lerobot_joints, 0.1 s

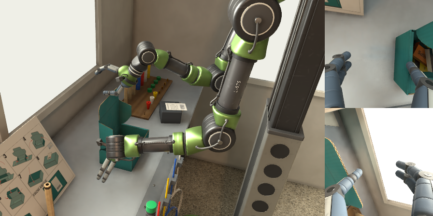R joints -31 7 109 -6 -90 32, 607 10 346, 91 5 -40, 41 -15 90, 72, tips 0 -45 145, 12 44 147, -12 44 147. L joints 12 -3 81 54 -79 58, 496 188 73, 35 -17 -92, -4 -99 16, 120, tips 0 69 145, 12 -67 147, -12 -68 147. Torso joints 808. Base. Camera 101 1063 920, 19 -84 -51, -96 -27 9
{"right_j1.pos": -30.7, "right_j2.pos": 7.2, "right_j3.pos": 109.1, "right_j4.pos": -6.1, "right_j5.pos": -89.7, "right_j6.pos": 31.9, "right_grip.pos": 57, "right_thumb_x.pos": 0.0, "right_thumb_y.pos": -45.2, "right_thumb_z.pos": 145.4, "right_index_x.pos": 11.5, "right_index_y.pos": 44.3, "right_index_z.pos": 146.6, "right_middle_x.pos": -11.5, "right_middle_y.pos": 43.7, "right_middle_z.pos": 146.8, "left_j1.pos": 12.2, "left_j2.pos": -2.5, "left_j3.pos": 81.0, "left_j4.pos": 54.1, "left_j5.pos": -78.8, "left_j6.pos": 57.9, "left_grip.pos": 95, "left_thumb_x.pos": 0.0, "left_thumb_y.pos": 69.4, "left_thumb_z.pos": 145.2, "left_index_x.pos": 11.5, "left_index_y.pos": -67.2, "left_index_z.pos": 146.6, "left_middle_x.pos": -11.5, "left_middle_y.pos": -67.9, "left_middle_z.pos": 146.8, "t1.pos": 808.0, "forward.pos": 0.0, "left.pos": 0.0, "turn_left.pos": 0.0}

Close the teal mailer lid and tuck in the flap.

{"right_j1.pos": -30.6, "right_j2.pos": 7.8, "right_j3.pos": 108.3, "right_j4.pos": -6.6, "right_j5.pos": -89.9, "right_j6.pos": 31.1, "right_grip.pos": 57, "right_thumb_x.pos": 0.0, "right_thumb_y.pos": -45.4, "right_thumb_z.pos": 145.4, "right_index_x.pos": 11.5, "right_index_y.pos": 44.2, "right_index_z.pos": 146.4, "right_middle_x.pos": -11.5, "right_middle_y.pos": 43.9, "right_middle_z.pos": 146.6, "left_j1.pos": 10.8, "left_j2.pos": -2.6, "left_j3.pos": 80.5, "left_j4.pos": 51.5, "left_j5.pos": -76.8, "left_j6.pos": 58.6, "left_grip.pos": 83, "left_thumb_x.pos": 0.0, "left_thumb_y.pos": 55.4, "left_thumb_z.pos": 149.1, "left_index_x.pos": 11.5, "left_index_y.pos": -67.7, "left_index_z.pos": 146.9, "left_middle_x.pos": -11.5, "left_middle_y.pos": -67.2, "left_middle_z.pos": 146.8, "t1.pos": 807.3, "forward.pos": 0.0, "left.pos": 0.0, "turn_left.pos": 0.0}
